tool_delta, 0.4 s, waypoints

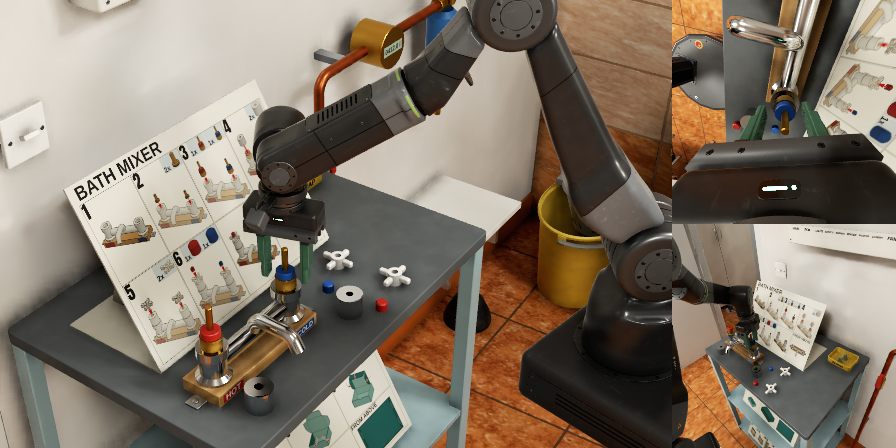R -77 939 1269, 0 100 0, -96 0 29, 50. Base. Camera 1046, 0 56 83, 100 0 0

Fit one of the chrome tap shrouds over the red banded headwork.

R504499435500500497510
